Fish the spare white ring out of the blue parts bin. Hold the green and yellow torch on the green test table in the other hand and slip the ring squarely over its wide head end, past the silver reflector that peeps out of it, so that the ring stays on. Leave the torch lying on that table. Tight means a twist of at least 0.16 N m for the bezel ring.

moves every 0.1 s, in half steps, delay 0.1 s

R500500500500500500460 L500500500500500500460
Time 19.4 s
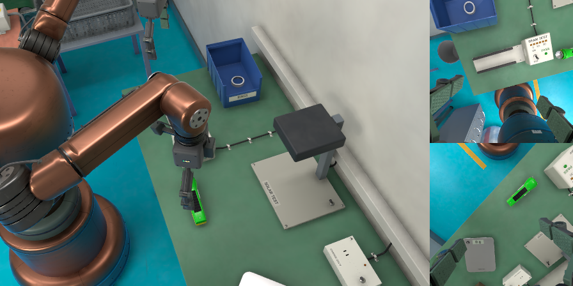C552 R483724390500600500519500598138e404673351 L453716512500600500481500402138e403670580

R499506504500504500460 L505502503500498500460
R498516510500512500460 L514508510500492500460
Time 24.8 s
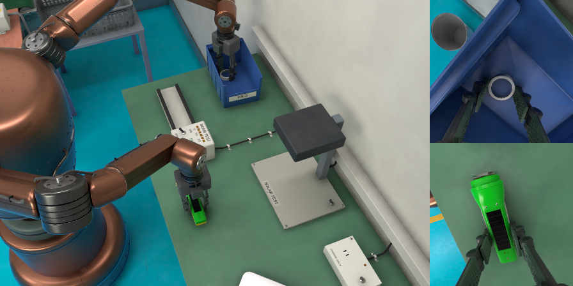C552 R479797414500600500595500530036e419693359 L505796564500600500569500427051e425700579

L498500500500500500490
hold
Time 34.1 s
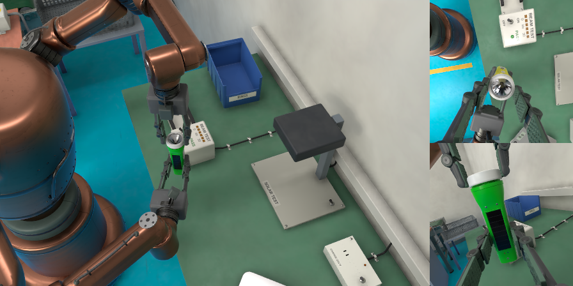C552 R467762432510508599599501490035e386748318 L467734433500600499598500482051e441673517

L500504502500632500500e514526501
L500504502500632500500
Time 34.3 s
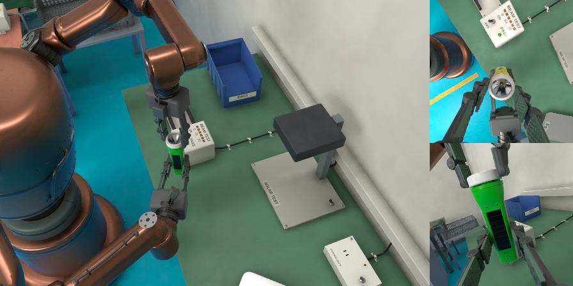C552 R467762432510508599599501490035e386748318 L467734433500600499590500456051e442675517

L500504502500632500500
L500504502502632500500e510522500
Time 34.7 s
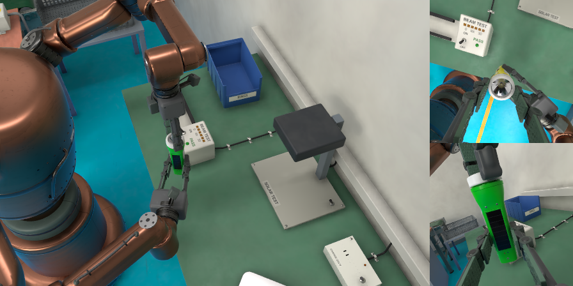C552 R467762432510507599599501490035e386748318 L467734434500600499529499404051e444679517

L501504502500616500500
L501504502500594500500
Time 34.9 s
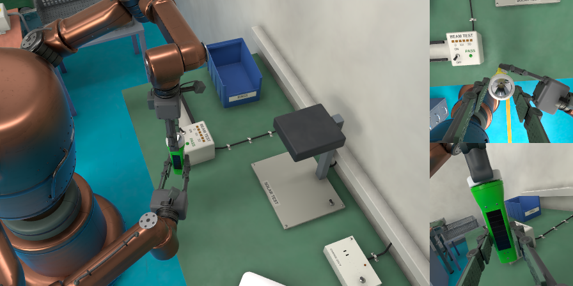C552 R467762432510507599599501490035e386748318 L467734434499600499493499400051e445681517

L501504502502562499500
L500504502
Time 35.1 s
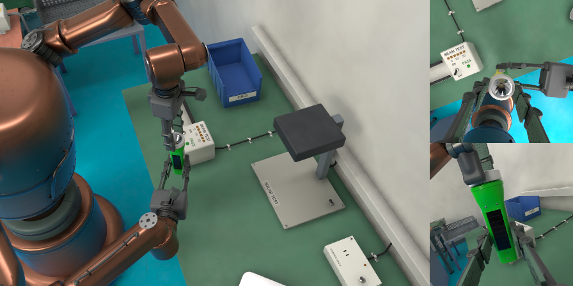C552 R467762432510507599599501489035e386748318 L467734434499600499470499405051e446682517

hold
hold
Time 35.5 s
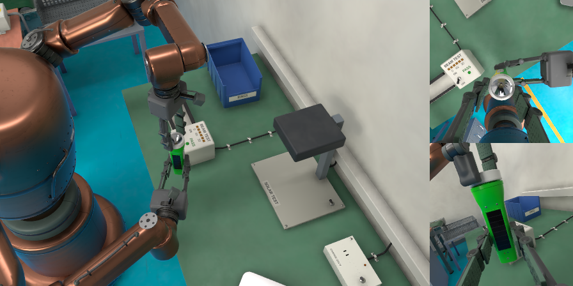C552 R467762432510507599599501489035e386748318 L467734434499600499452499413051e446683517

L501504502502500500513
hold
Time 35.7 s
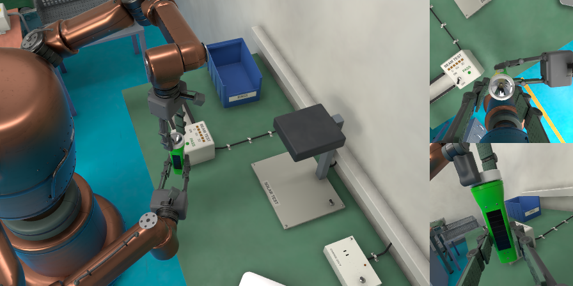C552 R467762432510507599599501490035e386748318 L467734434499600500451499413051e446683517

hold
hold
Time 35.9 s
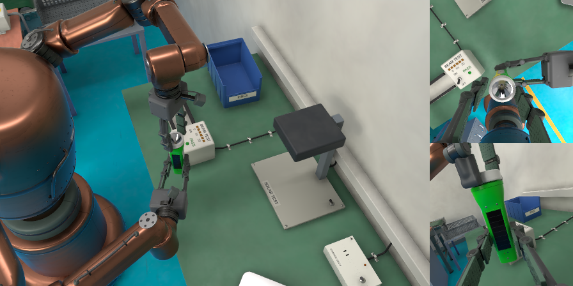C552 R467762432510507599599500490035e386748318 L468734434499600500451500413060e446683517

hold
hold
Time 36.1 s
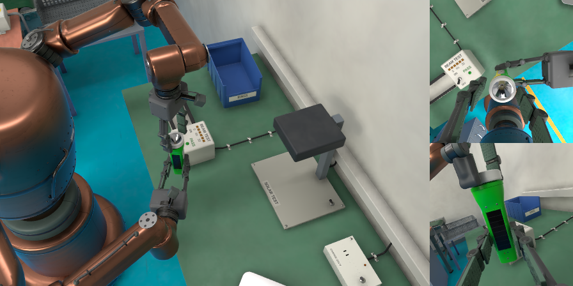C552 R467762432510507599599500490035e386748318 L468734434499600500451500413064e446683517

L498498500500492500500
L498498500500482500500e495490503
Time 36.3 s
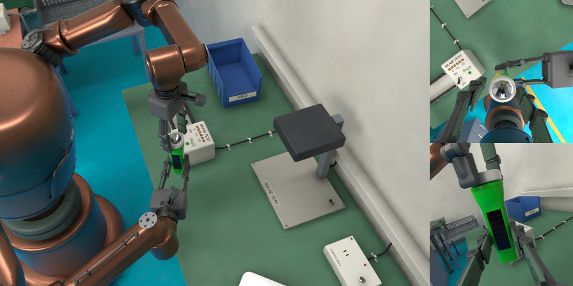C552 R467762432510507599599500490035e386748318 L467734434499600500451500413064e446683517

L498498500500462498500
L498498500500438498500
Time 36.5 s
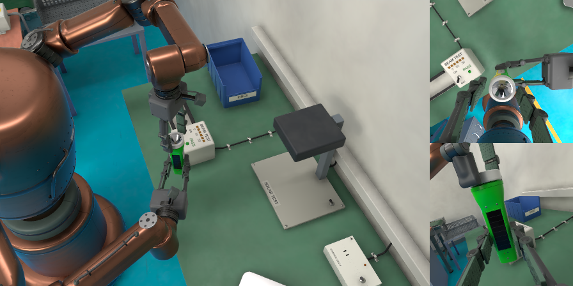C552 R467762432510507599599500490035e386748318 L467734434499600500454500411064e446683517

L498498501500408500500
L498500501500382500500
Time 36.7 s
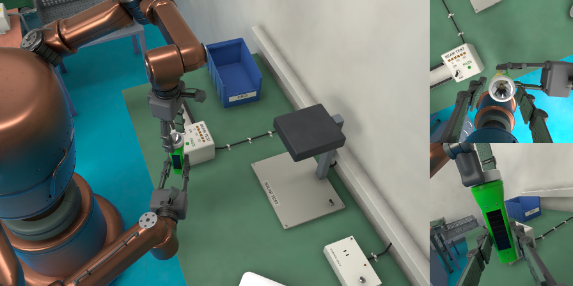C552 R467762432510507599599500490035e386748318 L467734434500600500473500404064e446682517

L498498501500364500500e487474501
L498498500500356498500
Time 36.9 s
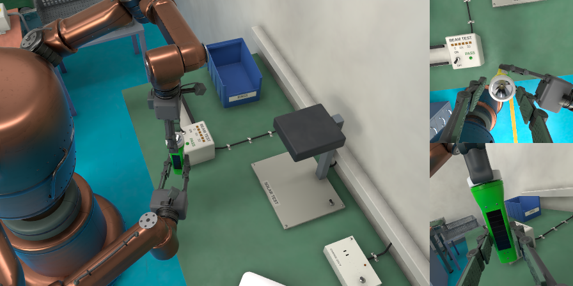C552 R467762432510507599599500490035e386748318 L467734434500600500505500400064e445681517

L498496500500352500500
L498498500500350500500
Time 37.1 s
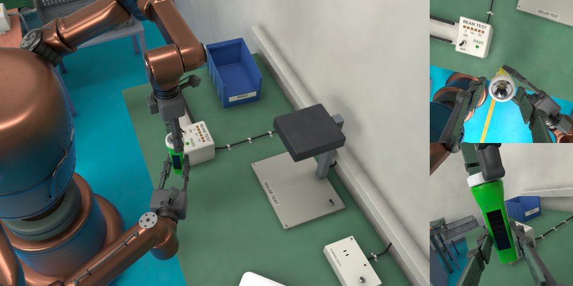C552 R467762432510507599599500490035e386748318 L467734434500600501544501410064e444678517

L498498500500350500500e484472498
L498498501500350500500
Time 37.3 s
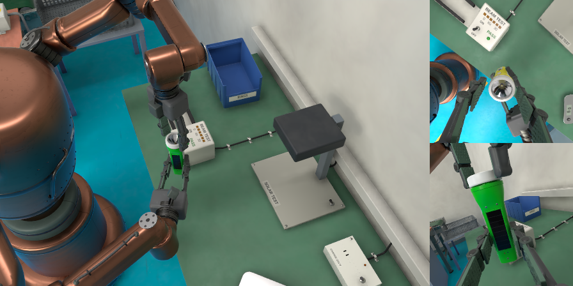C552 R467762432510507599599500490035e386748318 L467734434499600500577501436064e443676517

L498498500500350498500
L500498502500350498500
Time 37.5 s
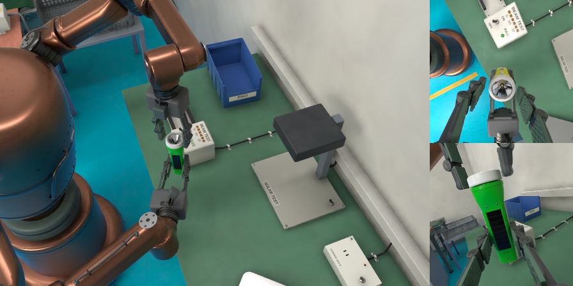C552 R467762432510507599599500490035e386748318 L467734434499600500596501472064e442674517

L500500502500350500500e481468495
L500498500500350500500
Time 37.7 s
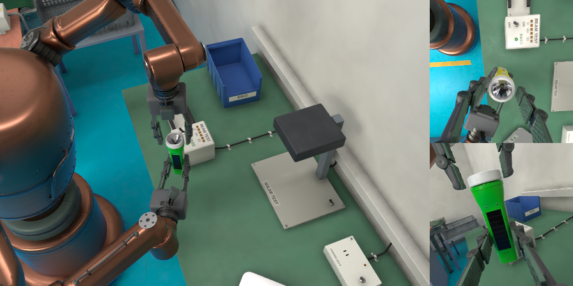C552 R467762432510507599599500490035e386748318 L467734434500600500600500503064e440672516

L498498500500350500500
L498498500500350500500
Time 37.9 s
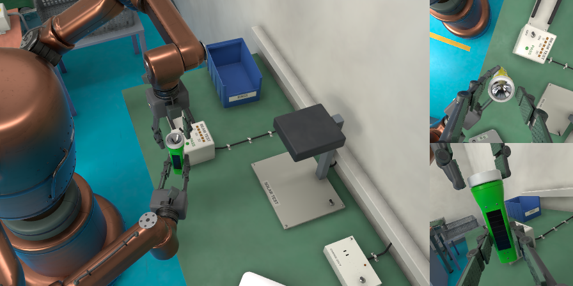C552 R467762432510507599599500490035e386748318 L467734434500600500585500552064e439669516

L500500502500350498500e477468493
L500500502500350498500
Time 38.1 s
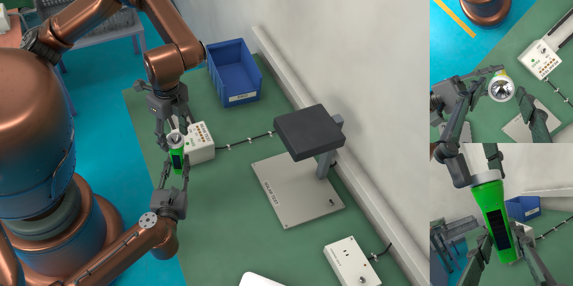C552 R467762432510507599599500490035e386748318 L467734434499600500557500582064e437667516

L500498500500350500500
L500498500500350500500e473464485
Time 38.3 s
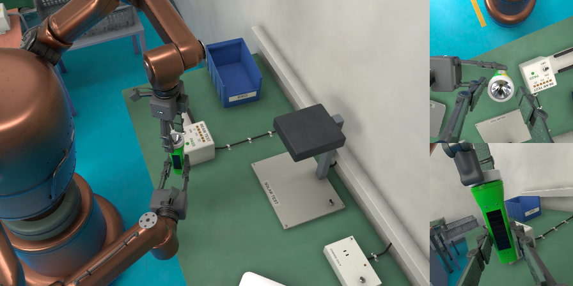C552 R467762432510507599599500490035e386748318 L467734434500600500519500598064e435664515

L500500500500350500500
L498500501502350500500
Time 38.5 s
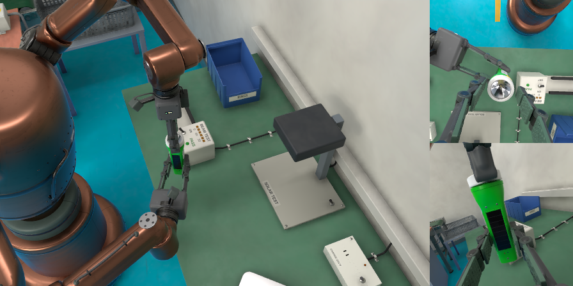C552 R467762432510507599599500490035e386748318 L467734434500600500488500599064e433662514

L498498501500358498500
L500498502500372500500
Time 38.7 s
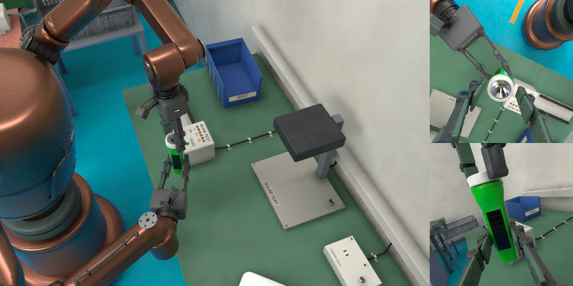C552 R467762432510507599599500490035e386748318 L467734434500600500449500586064e431659513

L500498500500396500500
L500500500500424500500
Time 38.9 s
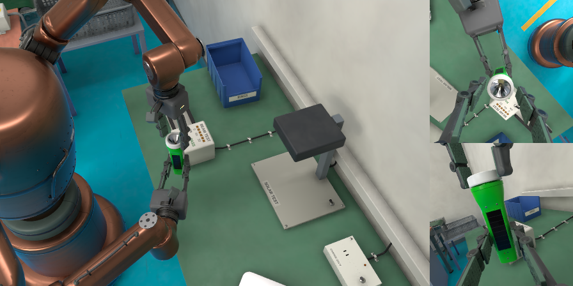C552 R467762432510507599599500490035e386748318 L467734434500600500417500555064e429657512

L500500500500450500484
L500500500500472500500
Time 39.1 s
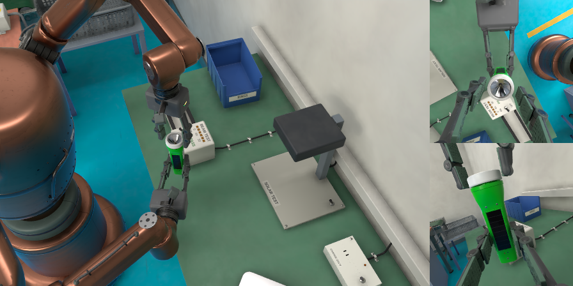C552 R467762432510507599599500490035e386748318 L467734434500600500407499536064e428655511

L500498502500498500500
L500498502500528500500e502502500
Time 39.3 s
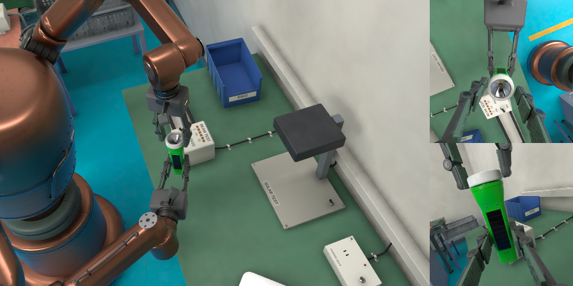C552 R467762432510507599599500490035e386748318 L467734434499600500404499529055e427655511

L498500501500564500500
L498500501500600500500
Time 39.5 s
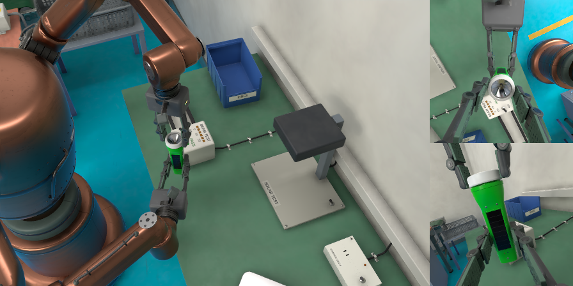C552 R467762432510507599599500490035e386748318 L467734434500600500407500537053e427655511

L498500501500624500495
L498500500500638500500
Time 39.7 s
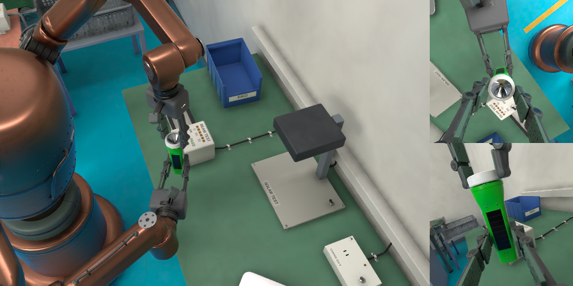C552 R467762432510507599599500490035e386748318 L467734434500600500421500561052e428656511

L498500500500642502500e526530512
L498500500500644502500
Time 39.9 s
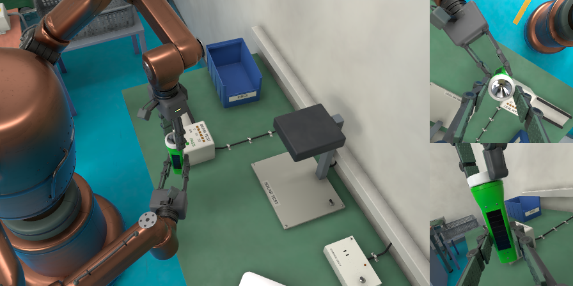C552 R467762432510507599599499490035e386748318 L467734434500600500450500587052e431659513

L498500501500644502500
L498500501500644502500
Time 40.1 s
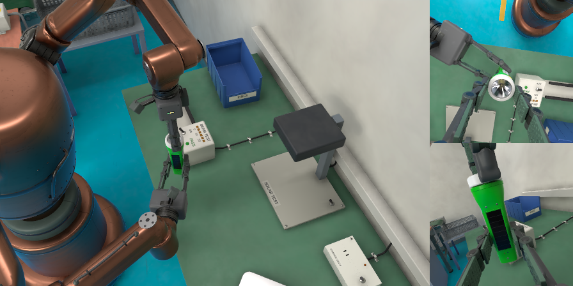C552 R467762432510507599599499490035e386748318 L467734434500600500487500599052e433661514

L500500502500644502500
L500500502500644502500e521530507
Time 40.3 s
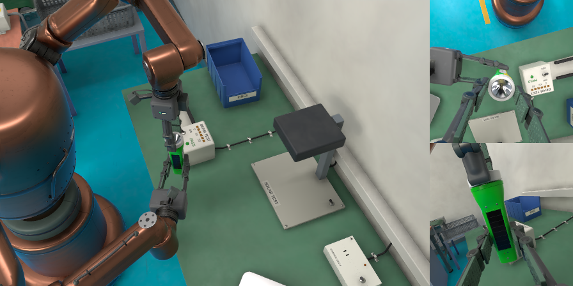C552 R467762432510507599599499490035e386748318 L467734434500600500527500596052e435664515

L498500501500644502500
L498498501500644502500
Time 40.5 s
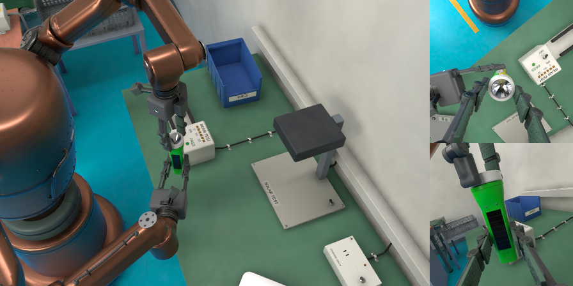C552 R467762432510508599599500490035e386748318 L467734434500600500562500578052e437666516

L498498501500644502500
L498498501500644502500
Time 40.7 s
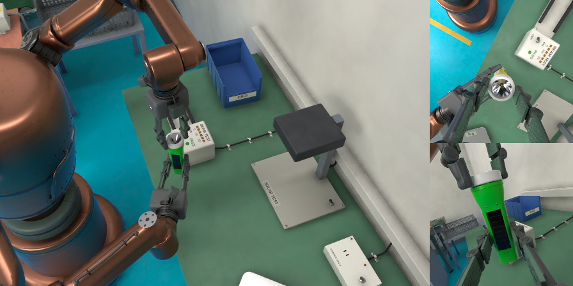C552 R467762432510508599599500490035e386748318 L467734434500600500588500548052e438669516

L498500501500644502500e518528502
L498500501500646502500
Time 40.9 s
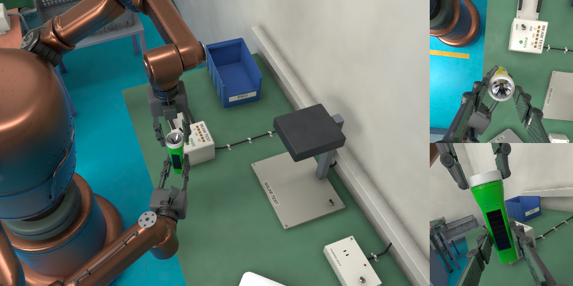C552 R467762432510508599599500490035e386748318 L467734434500600500599500510052e440671516

L498500501501646502500
L498500501501646502500
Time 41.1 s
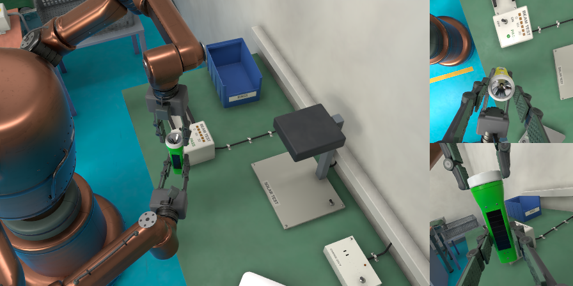C552 R467762432510508599599500490035e386748318 L467734434501600500598499480052e441673517

L500500502501644502500e515526499
L500500502501644502500
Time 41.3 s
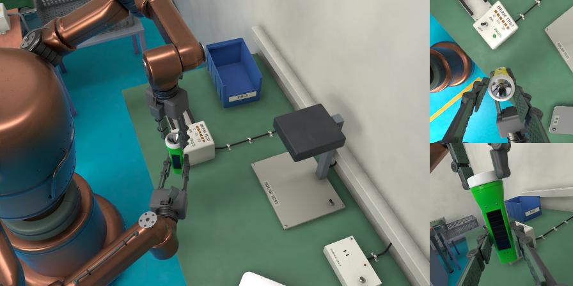C552 R467762433510507599599500490035e386748318 L467734434501600500576499435052e442676517

L498500501501636502500
R500500500 L498500501501624502500
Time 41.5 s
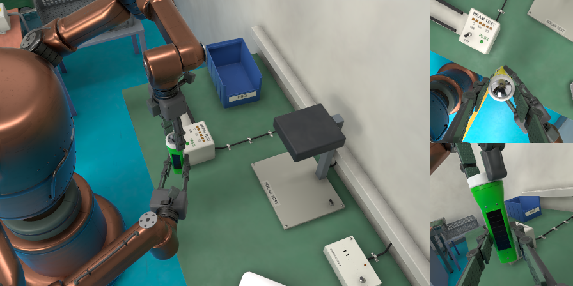C552 R467762433510507599599500490035e386748318 L467734434501600500545499411052e444678517

L498500501501608502500e507514497
L498500501501594502500
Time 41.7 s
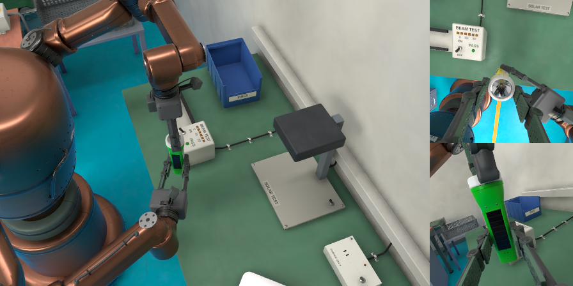C552 R467762433510507599599500490035e386748318 L467734434501600499513499401052e445680518

L498498501502582500500
L498498500502570500500
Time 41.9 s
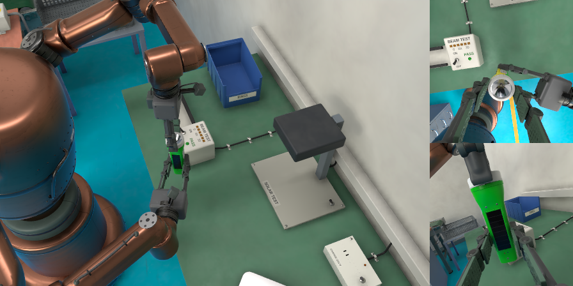C552 R467762433511507599599500489035e386748318 L467734434500600499488499401052e445681518

L498498500502560500500
L498498500502550500500
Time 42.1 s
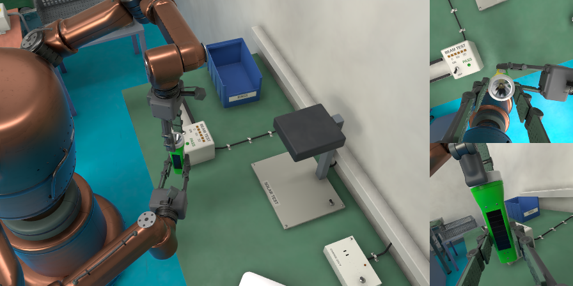C552 R467762433512507599599499488035e386748318 L467734434500600500470500404052e445681517

L498498500502538500500
L498500501500524500506
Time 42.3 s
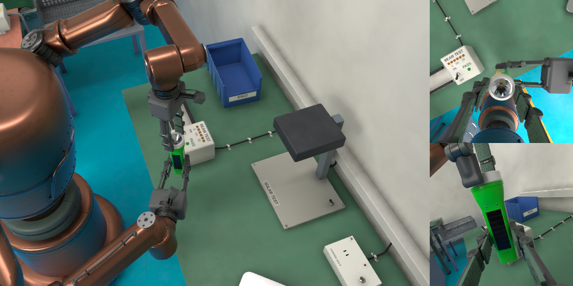C552 R467762432512507599599500488035e385748318 L467734434500600500461500408052e446682517

hold
L498500500500510500505
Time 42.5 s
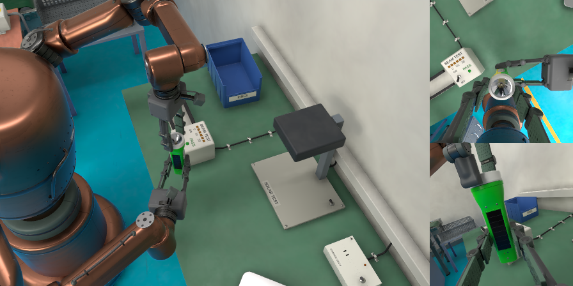C552 R467762432513507599599500487035e385747318 L467734434499600500455500411052e446683517

L500498500500506500500
R498498501500492500500
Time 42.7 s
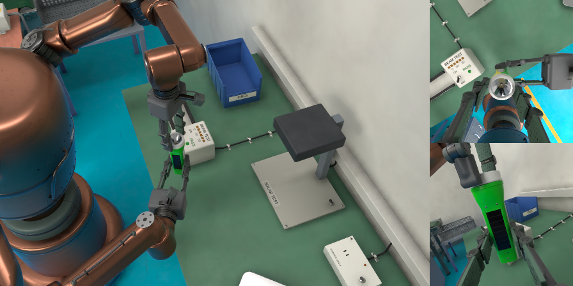C552 R467762432513507599599500487035e385747318 L467734434500600500454500411052e446683517

R498498501500490500500
hold
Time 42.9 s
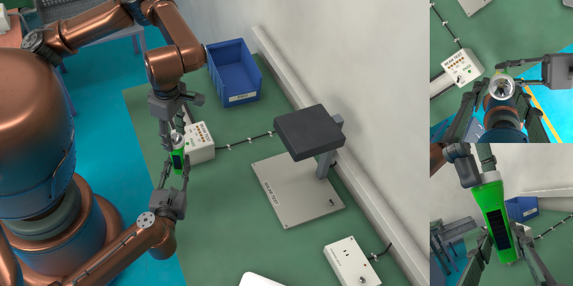C552 R467762432512507599599500487035e385748318 L467734434499600500454500411052e446683517

hold
hold
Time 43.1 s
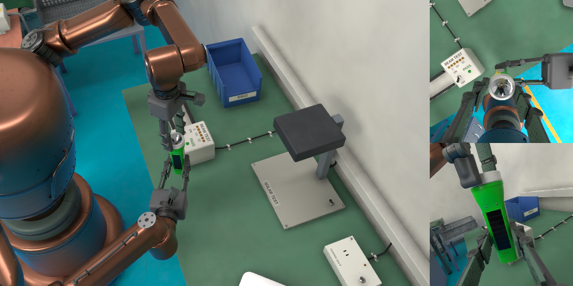C552 R467762432512507599599500488035e386748318 L467734434499600500454500411052e446683517

R498500501500492498500
hold
hold
